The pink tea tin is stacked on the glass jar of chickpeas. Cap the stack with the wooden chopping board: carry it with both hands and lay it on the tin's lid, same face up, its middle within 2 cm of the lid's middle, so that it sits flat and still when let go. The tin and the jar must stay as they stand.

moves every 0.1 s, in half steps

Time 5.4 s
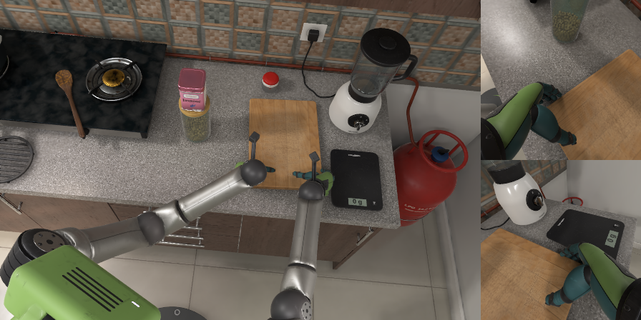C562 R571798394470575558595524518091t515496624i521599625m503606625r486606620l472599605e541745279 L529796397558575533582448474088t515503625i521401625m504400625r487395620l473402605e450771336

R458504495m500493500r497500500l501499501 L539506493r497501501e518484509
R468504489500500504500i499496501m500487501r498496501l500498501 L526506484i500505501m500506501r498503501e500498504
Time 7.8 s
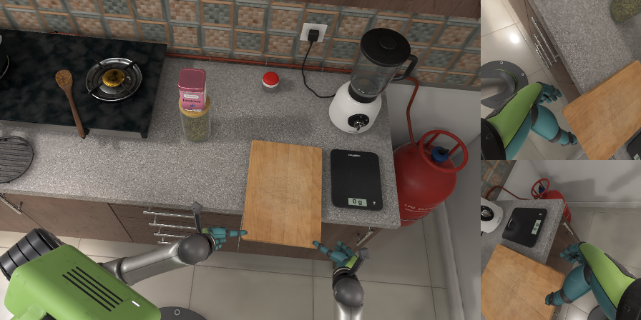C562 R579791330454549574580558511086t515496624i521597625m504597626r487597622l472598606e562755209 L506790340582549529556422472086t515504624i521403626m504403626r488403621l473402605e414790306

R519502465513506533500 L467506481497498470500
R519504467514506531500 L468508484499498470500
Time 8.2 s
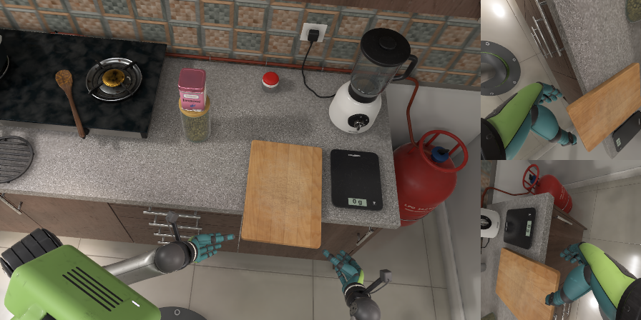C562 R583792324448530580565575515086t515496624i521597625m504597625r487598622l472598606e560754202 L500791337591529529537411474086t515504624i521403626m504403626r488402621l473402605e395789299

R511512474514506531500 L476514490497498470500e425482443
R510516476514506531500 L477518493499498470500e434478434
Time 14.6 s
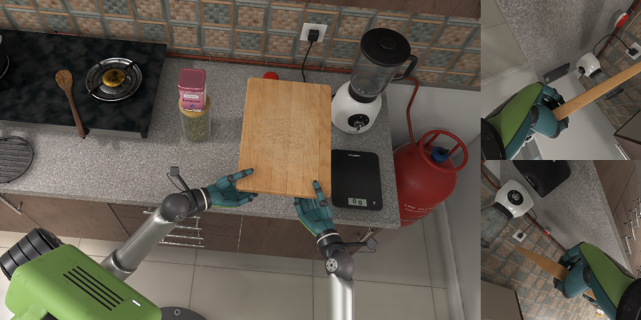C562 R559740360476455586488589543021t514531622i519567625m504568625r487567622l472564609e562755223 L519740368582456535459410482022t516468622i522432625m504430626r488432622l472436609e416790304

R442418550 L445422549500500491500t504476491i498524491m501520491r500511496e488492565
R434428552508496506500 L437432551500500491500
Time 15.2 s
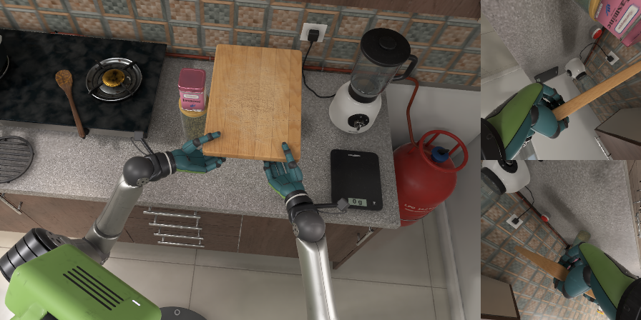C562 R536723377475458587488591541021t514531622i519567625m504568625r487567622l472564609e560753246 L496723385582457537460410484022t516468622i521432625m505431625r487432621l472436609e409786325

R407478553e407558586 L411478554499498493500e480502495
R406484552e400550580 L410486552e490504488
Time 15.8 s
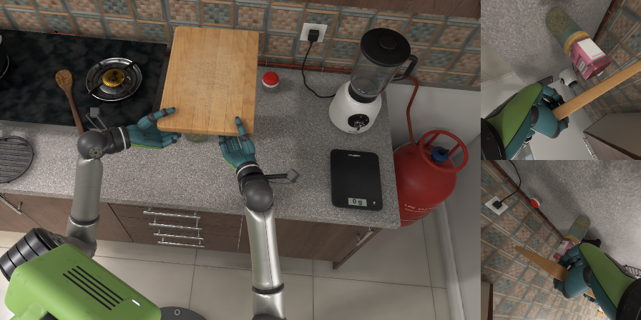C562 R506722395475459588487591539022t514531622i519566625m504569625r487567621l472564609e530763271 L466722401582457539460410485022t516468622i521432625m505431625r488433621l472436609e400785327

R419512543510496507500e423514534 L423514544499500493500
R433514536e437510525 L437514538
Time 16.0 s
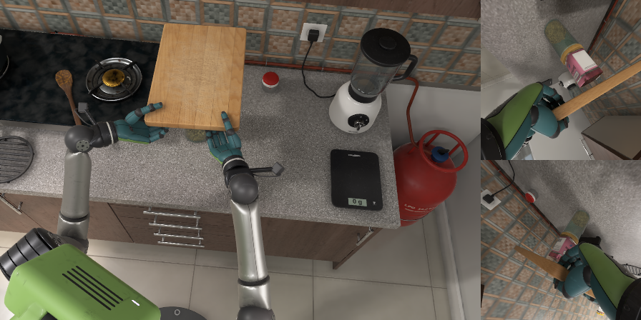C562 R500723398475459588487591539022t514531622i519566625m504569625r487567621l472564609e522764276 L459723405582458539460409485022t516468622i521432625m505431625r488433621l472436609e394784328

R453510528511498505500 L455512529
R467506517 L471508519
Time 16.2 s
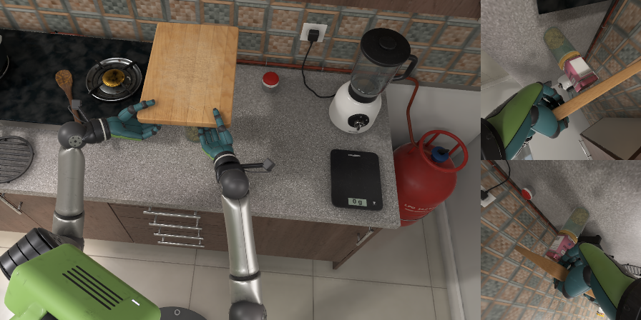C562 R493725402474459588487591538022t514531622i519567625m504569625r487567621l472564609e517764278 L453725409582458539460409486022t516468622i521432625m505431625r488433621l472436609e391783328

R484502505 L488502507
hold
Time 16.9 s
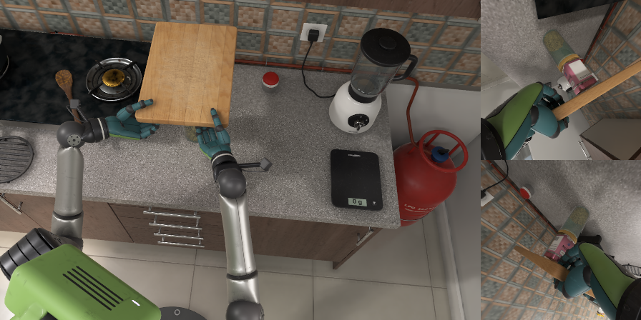C562 R493727403475459588486591539022t514531622i519567625m504569625r487567621l472564609e515764279 L452727410582458539461409485022t516468622i521432625m504431625r488433621l472436609e391783327

R502520505511498510500e506510487 L505516504502500496500
R499520502e506510487 L504516502
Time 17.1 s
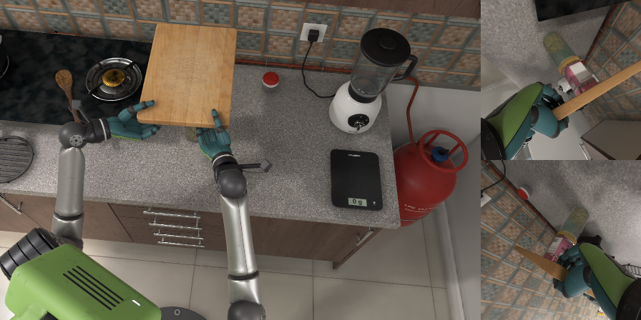C562 R493730404475459588484591538022t515530622i523566625m505569625r488567621l472564609e516764278 L453729411583459539462409485022t516468622i521432625m505431625r488433621l472436609e391784326

R499514497 L500514500499500493500
R501508498509500504500 L501508498
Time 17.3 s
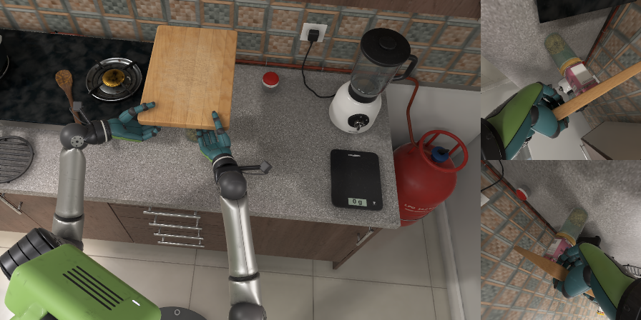C562 R493731404475459588484591538022t515530622i523566625m505569625r488567621l472564609e517765277 L453731411582459539462409486022t516468622i521433625m505431625r488433621l472436609e391784325

hold
hold
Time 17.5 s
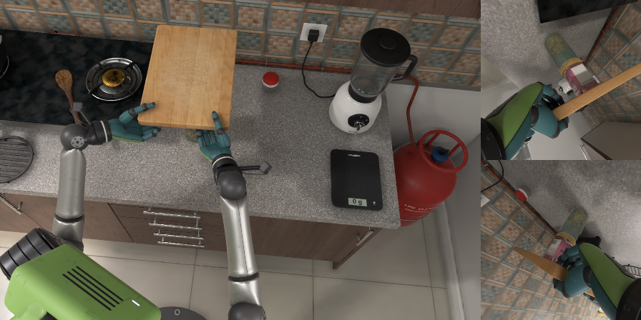C562 R493731404475459588484591538021t515531622i523566625m505568625r488567621l472564609e517765277 L453731411582459540461409486021t516468622i521433625m505431625r488433621l472436609e391784325

L500498500
hold
R499500497505500503500t502521493i497481493m500487494r500495498 L498502499t502482494i499517494m500515494r501507498
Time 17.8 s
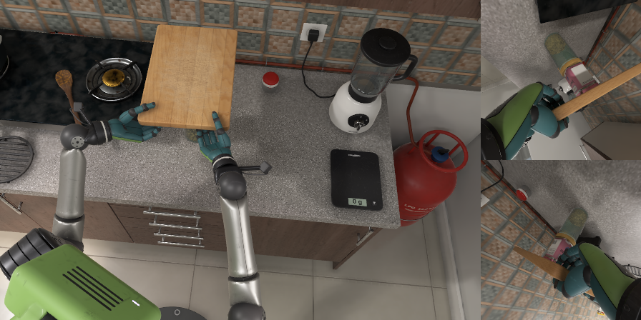C562 R493731404475459588484591539021t515531622i523566625m505568625r488567621l472564609e517765277 L453731411582459540461409486021t516469622i521433625m505431625r488433621l472436609e391784325

Rt501507498i499493498m500495498r500498500 Lt501494499i500506499m500505499r500502499
R500500500507498504500t500499500i500501500m500501500r500501500l500501500 Lt500501500i500499500m500499500r500499500l500499500
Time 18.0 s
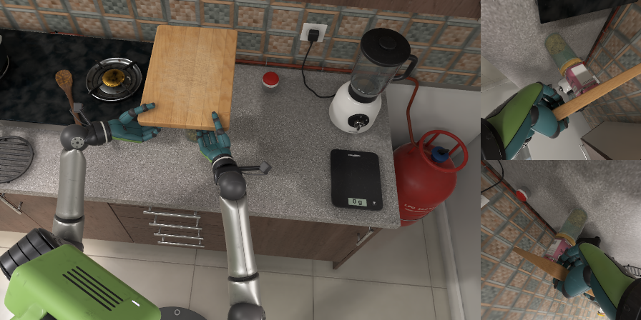C562 R493731404476459588485591538022t515530622i522566625m504568624r488567621l472564609e516765277 L453731410582459540461409486022t515469622i521433625m504431625r488433621l472436609e391784324

R500500500t500499500i501501500m500502500r500501500l500502500 Lt500501500i500498500m500498500r500498500l500498500
Rt500499500i501501500m500502500r500502500l500503500 Lt500501500i500498500m500498500r500498500l500497500
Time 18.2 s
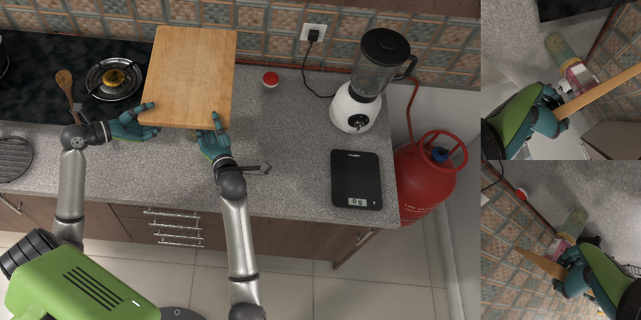C562 R493731404475458587484591539026t515528623i523569626m504570625r488569621l472565609e517765277 L453731410582458539460409485026t515472622i521431625m504430625r488431621l472435609e391784324

Rt500499500i501501500m500502500r500502500l500503500 Lt500501500i500498500m500498500r500498500l500497500
Rt500494500i500506499m500505500r500506500l500507500 Lt500505500i500495500m500494500r500494500l500493500
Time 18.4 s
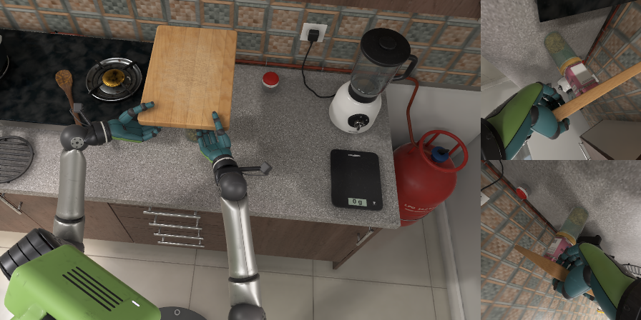C562 R493731404475457587483590540028t514527623i524570626m504571625r488570621l472567609e517766277 L453731410581457539460410485029t515473623i521430625m504428625r488430621l472433609e392785324

Rt501485501i499513499m500512500r500509500l500515500 Lt500514501i500488500m500489500r500489501l500484500
Rt501479501i499520499m500516500r500515500l499521500 Lt500523501i500485500m500485500r500485501l499479500
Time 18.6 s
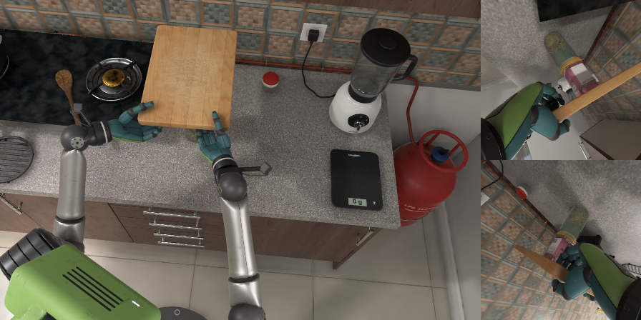C562 R493731404475456586483590541038t515522623i523575625m504576625r488575621l472573609e517766277 L453731410581457539459410485038t515478623i521425625m504423625r488425621l472426610e392785324

Rt500479501i498518500m500517500r500517500l500518499 Lt500526501i500483500m500484500r500483501l500480498
Rt500481501i498515501m500517501r500519500l501514497 Lt500520501i500483500m500483500r500483500l500485496
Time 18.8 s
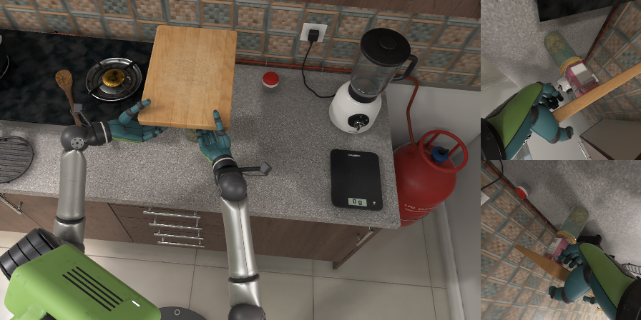C562 R493731404475456586483590541065t515508624i523589625m504587625r488585622l471588609e517766277 L453731410581457539459410485066t515494624i521414625m504413626r488414622l472411609e392785324

Rt500485501i499512501m500514501r500516500l501511496 Lt500514501m500486500r500484500l501489495
Rm500509500l500509496 Li500491500l500492496
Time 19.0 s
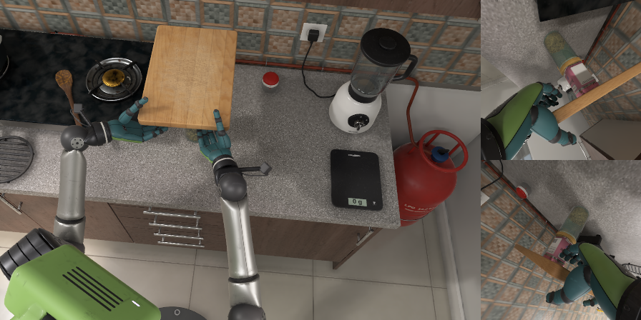C562 R493731404475456586483590541086t515497625i521598626m504598626r488597622l472595607e517766277 L453731410581456539459410485087t515505624i521404626m504403626r488403622l472404606e392785324

Rl500506497
hold
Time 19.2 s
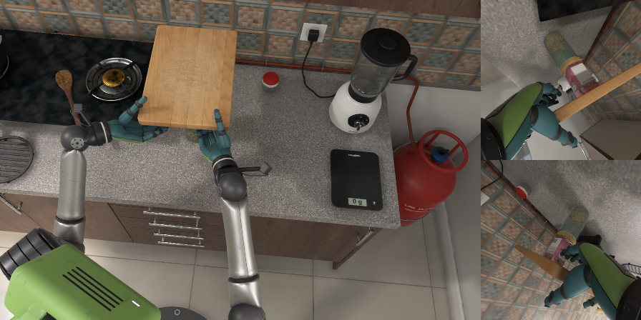C562 R493731404475456586483590541093t515493625i522601626m504601625r488601622l473598606e517766276 L453731410581456539459410485094t515508624i521399625m504399626r488399622l473402606e392785324

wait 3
R501500498 L498500499
R503500488 L487500494
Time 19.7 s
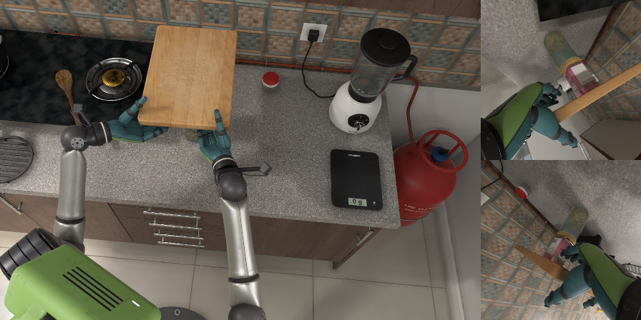C562 R493731403475456586483590541093t515493625i522601626m504602625r488601622l473598606e517766276 L453731410581456539459410485094t515508624i521399626m504399626r488399622l473402606e392785323

R507500472 L473500487
R516500445 L450500475
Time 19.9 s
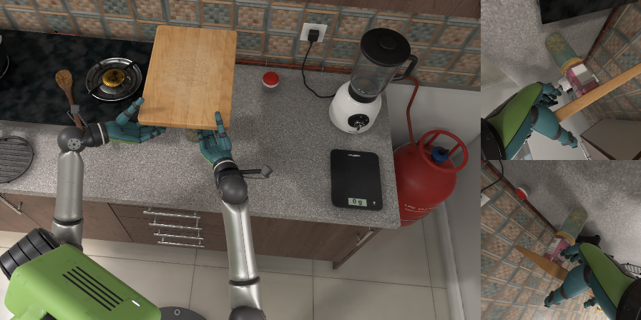C562 R493731401475456586483590541093t515493625i522601626m504602625r488601622l473598606e517767274 L450731409581457539459410486094t515508624i521399626m504399626r488398622l473402605e390785322

R522500424 L427500467
R524498414e507542436 L419500460
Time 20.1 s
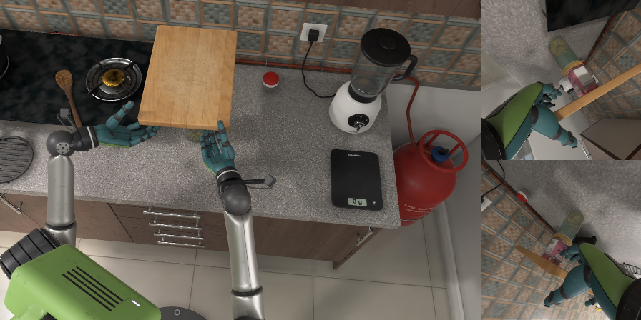C562 R496732393476456587483590540093t515493625i522601626m504602625r488601622l473598606e519771268 L442731405581457539459410486094t515508624i521399626m504399626r488398622l473402605e386785318

R524498414 L418500462
R521500421 L424500465e476500462
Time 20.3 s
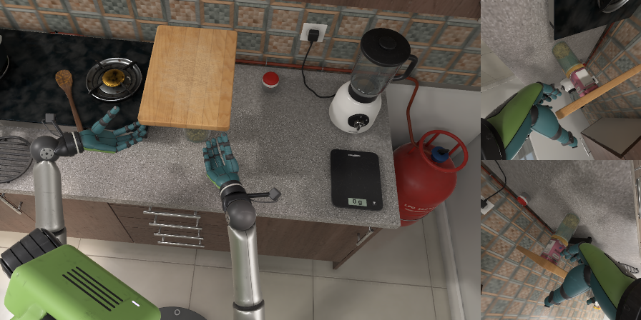C562 R499731383476456587483590540093t515493625i522601626m504602625r488601622l473598605e519775262 L434731401581457539459410486094t515508624i521399626m504399626r488398622l473402605e382785313

R519500429 L434500467e483500467
R516500445e504520455 L450500475
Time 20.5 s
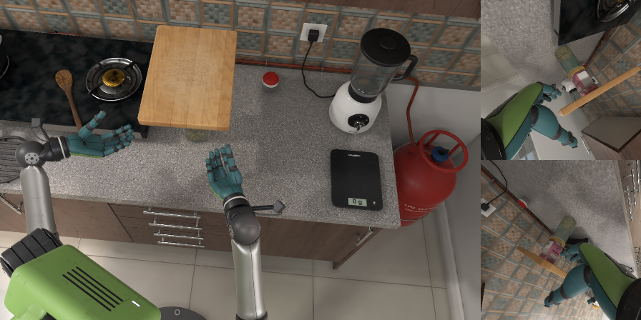C562 R500732377476457587483590540093t515493625i522601626m504602625r488601622l473598605e521778255 L428731398581457539459410486094t515508624i521399626m504399626r488398622l473402605e380785309

R510500461 L463500484
R505500480 L479500492
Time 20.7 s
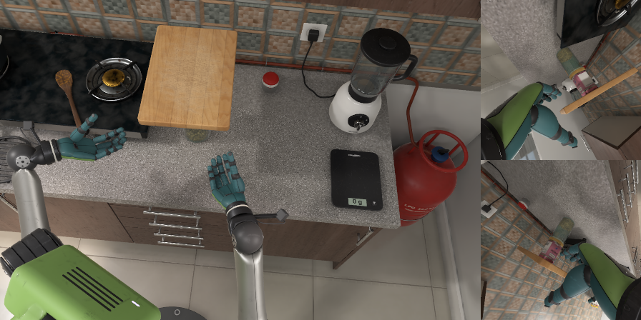C562 R502732371476456587483590540093t515493625i522601626m504602625r488601622l473598605e521780252 L422731396581457539459410486094t515508624i521399626m504399626r488398622l473401605e379785307

hold
hold
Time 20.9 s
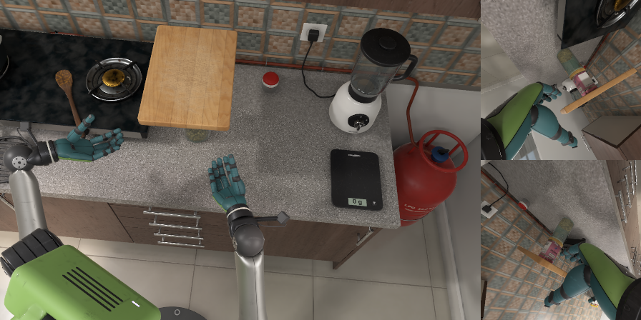C562 R502731370476456587483590541093t515493625i522601626m504602625r488601622l473598605e521780251 L421731395581456539459410485094t515508624i521399626m504399626r488398622l473401605e379784307

hold
hold
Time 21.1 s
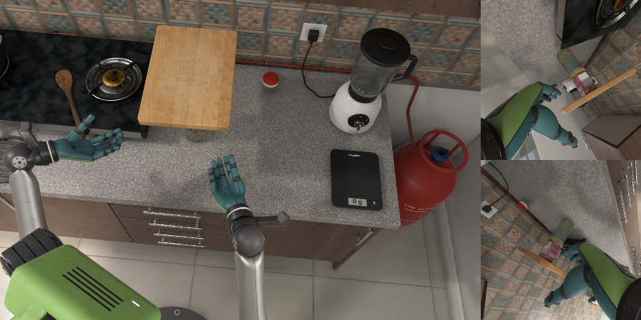C562 R502731370476456586483590541093t515493625i522601626m504602625r488601622l473599605e521780251 L421731395581456539459410485094t515508624i521399626m504399626r488398622l473401605e379784307

hold
hold
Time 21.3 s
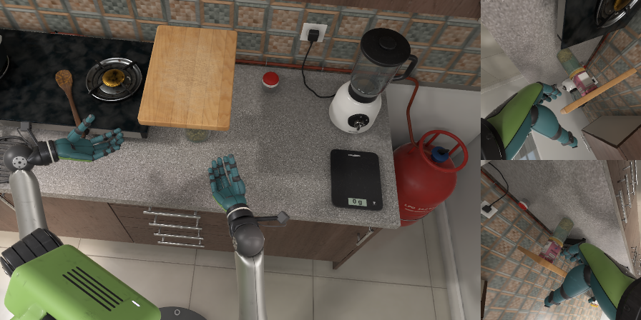C562 R502731370476456586483590541093t515493625i522601626m504602625r488601622l473599605e521780251 L421731395581456539459410485094t515508624i521399626m504399626r488398622l473401605e379784307

hold
Rl499502499
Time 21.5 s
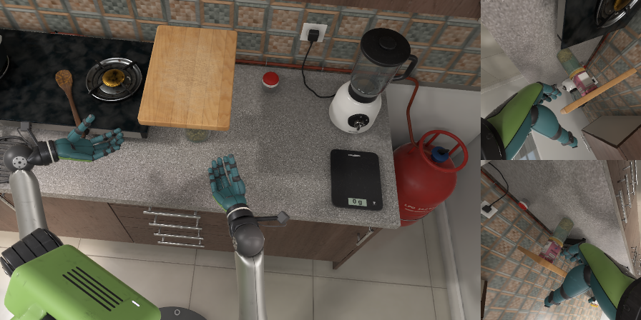C562 R502731370476456586483590541093t515493625i522601626m504602625r488601622l473599605e521780251 L421731395581456539459410485094t515508624i521399626m504399626r488398622l473401605e379784307

done
